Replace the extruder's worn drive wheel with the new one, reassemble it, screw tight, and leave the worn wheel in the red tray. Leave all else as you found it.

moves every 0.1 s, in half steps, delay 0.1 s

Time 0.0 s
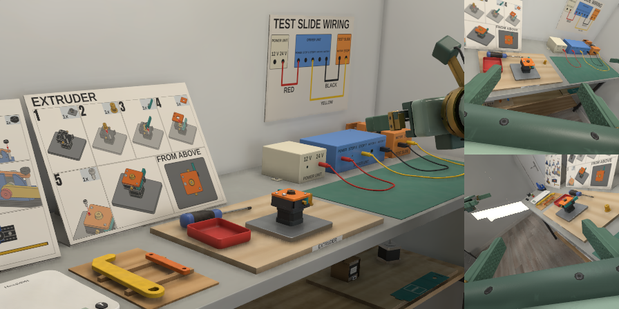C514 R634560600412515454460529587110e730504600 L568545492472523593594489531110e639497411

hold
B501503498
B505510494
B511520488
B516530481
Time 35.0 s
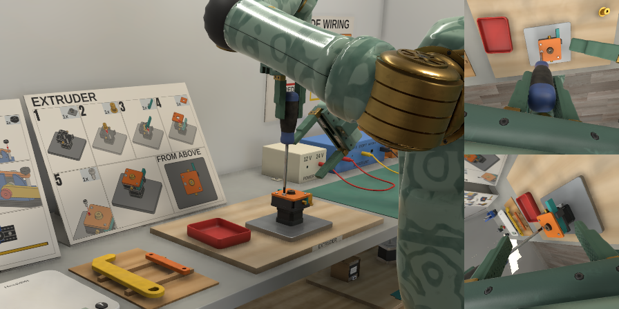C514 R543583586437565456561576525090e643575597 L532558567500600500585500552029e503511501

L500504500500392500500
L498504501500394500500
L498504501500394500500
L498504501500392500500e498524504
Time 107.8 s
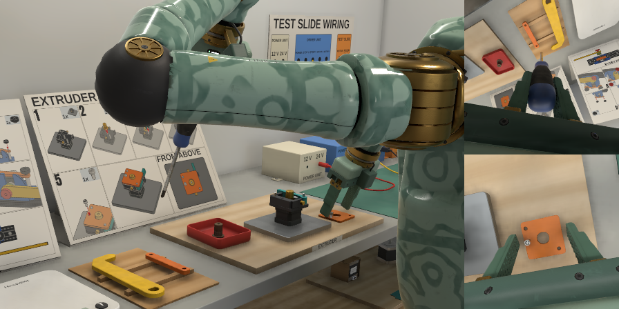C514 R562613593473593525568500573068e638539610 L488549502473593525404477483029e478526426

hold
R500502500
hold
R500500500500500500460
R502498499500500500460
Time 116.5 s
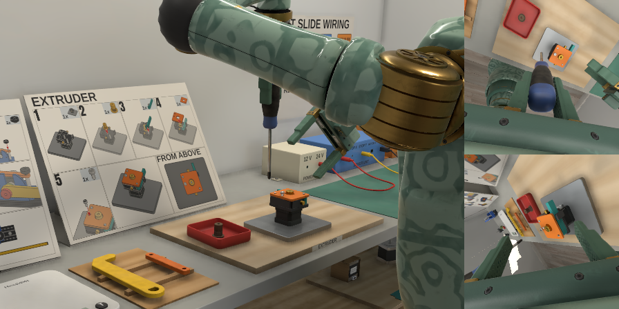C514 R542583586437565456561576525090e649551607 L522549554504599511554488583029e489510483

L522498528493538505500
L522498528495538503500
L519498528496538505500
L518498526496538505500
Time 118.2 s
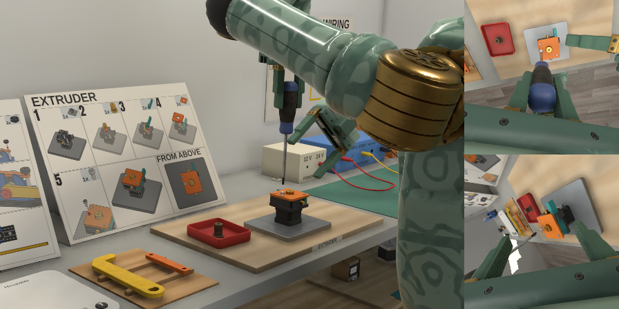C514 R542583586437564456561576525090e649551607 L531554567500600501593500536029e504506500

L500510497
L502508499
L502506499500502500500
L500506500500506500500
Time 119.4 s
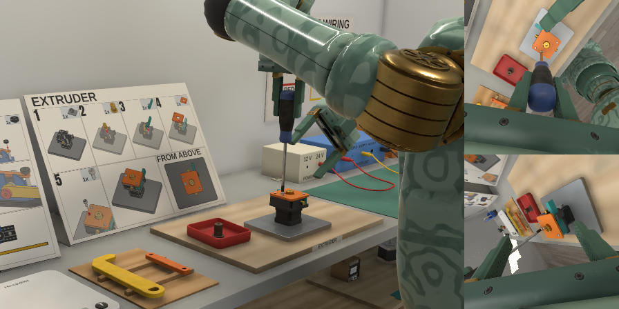C514 R542583586437564456561576525090e649551607 L531558567500600501587500451029e503506499

L500504500498604501500
L500504500498604501500
L500504497498604501500
L500504497498604501500
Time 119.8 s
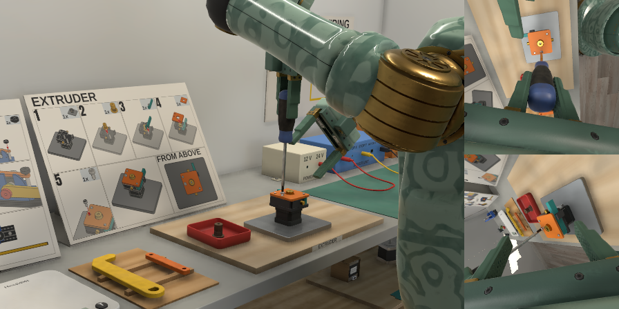C514 R542583586437564456561576525090e649551607 L531558567501600501531500405029e504504499

L502504499498600501500
L502504499498582501500
L502502499498556501500
L500496497497524500500
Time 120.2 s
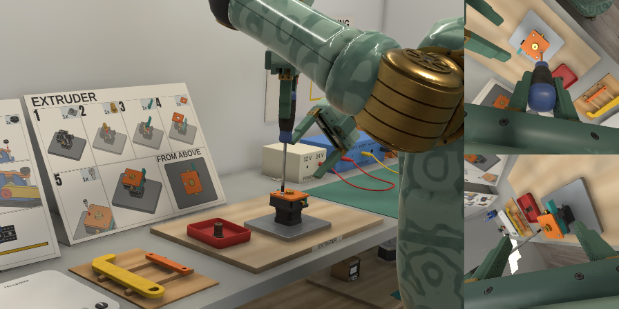C514 R542583586437564456561576525090e649551607 L531558567500600500464500407029e505502499

L500490497497498500500
L500488497499478498500
L500490497500462500500e498504501
L500494500500434500500
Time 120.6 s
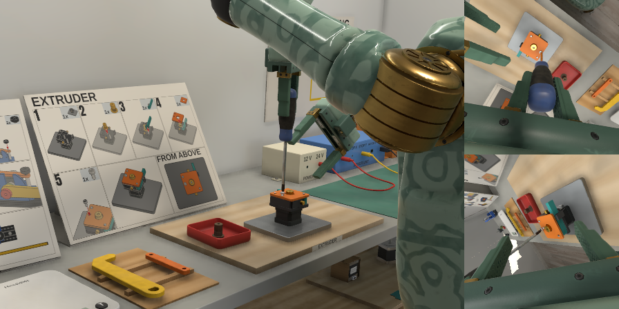C514 R542583586437564456561576525090e649551607 L531557567501600499461500408029e506502499

L500498500500410500500
L502500499500398500500
L502498499502394499500
L502498499502394499500
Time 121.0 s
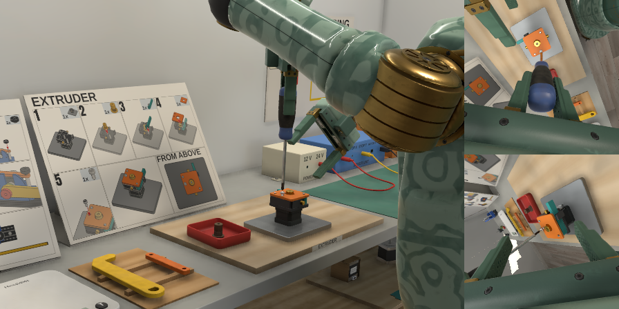C514 R542583586437564456561576525090e649551607 L531556567500600499518499402029e505503499

L499498498500394500500
L500500497500394500500
L502498499500394500500e494516502
Re501492502 L502498499502394499500
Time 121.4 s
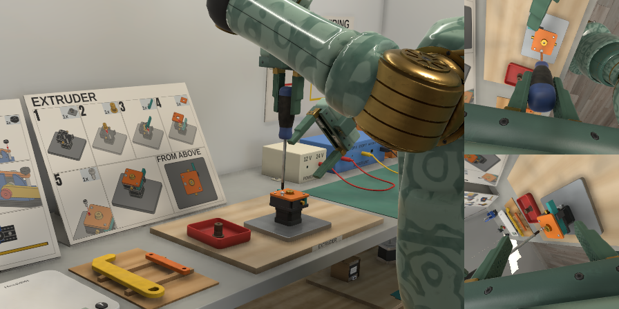C514 R542583586437564456561576525090e649551607 L531556567500600500581500441029e504504499

L502500499500394497500
L502498499500394500500
L502500499500394500500
L500498500500394500500
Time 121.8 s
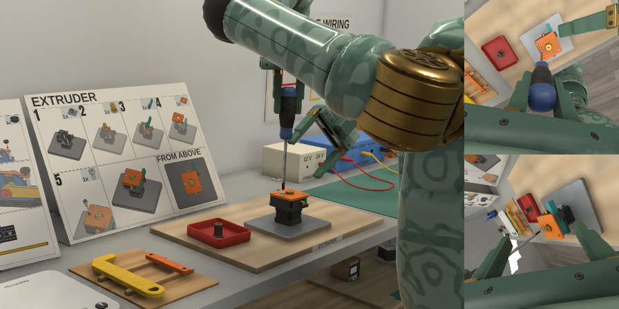C514 R542583586437565456561576525090e649550608 L531556567500600501599500514029e503507499

L499500498499394498500
L502498499499394498500
L502498499500394500500
L502498499500394500500
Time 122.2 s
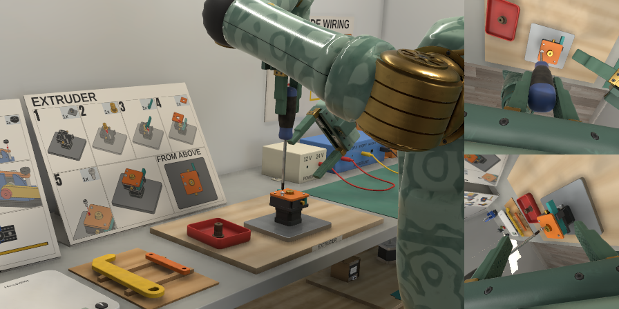C514 R542583586437565456561576525090e649550608 L531556567500600500562500578029e503509500

L500500500500394500500
L500500500500394500500
L500500500500394500500e499522506
L500498497502394499500
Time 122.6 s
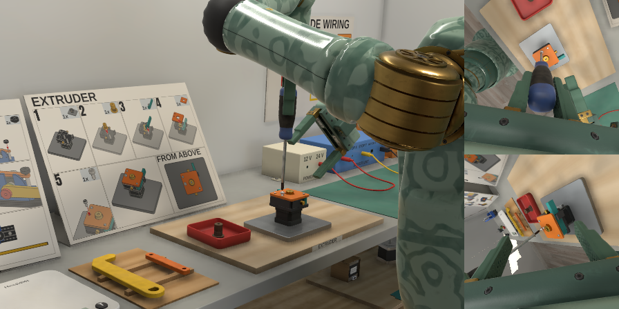C514 R542583586437564456561576525090e649550608 L531556567499600500490500600029e503512501

L500498497500394497500
L499498498499394498500
L502500499499400498500
L502500499500436500500
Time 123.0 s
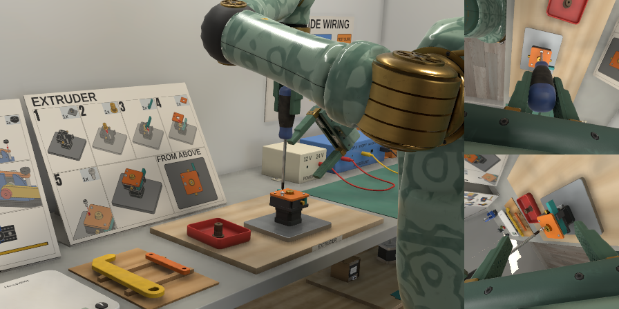C514 R542583586437565456561576525090e649550608 L531556567500600500424500565029e503516502

L500498500500476500500
L500498500500496500500
hold
hold
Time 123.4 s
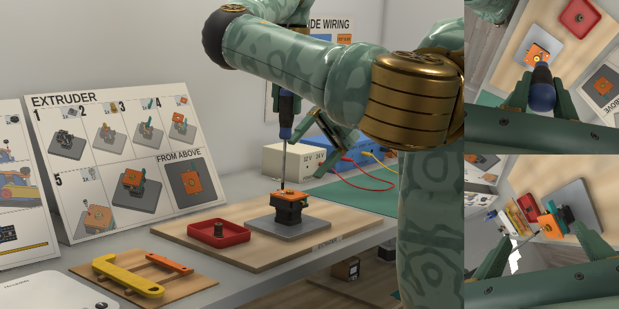C514 R542583586437564456561576525090e649550608 L531556567500600499409500541029e503517502

L502502499
L502504499501498502500
L502506499
L500506500500500500500
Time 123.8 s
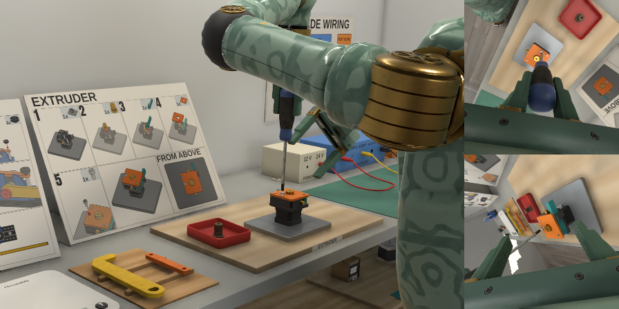C514 R542583586437564456561576525090e649550608 L531557567499600500408499540029e503518502

L500506500500506500500
L500504500500518500500
L502502499500552500500
L502502499500584500500
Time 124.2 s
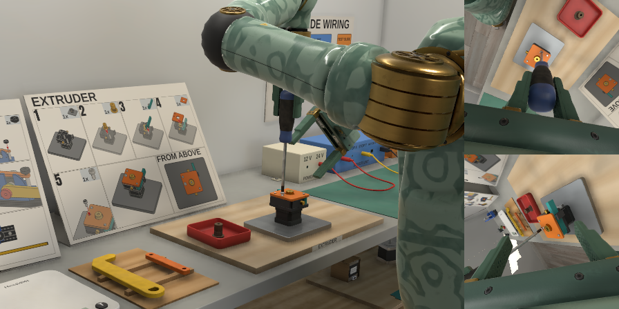C514 R542583586437564456561576525090e649550608 L531558567500600500413500549029e503518502

L502502499501602502500
L502502499501606502500
L502502499500608500500
L502502499498608501500e500492497
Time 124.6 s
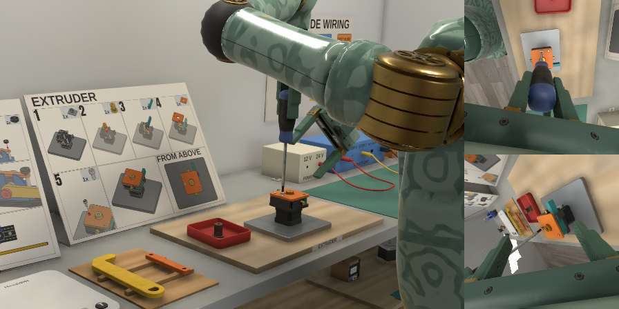C514 R542583586437564456561576525090e649550608 L531558567500600500466499594029e502515501

L502502499498608501500
L502502499500606500500
L502502499500606500500
L502502499500606500500
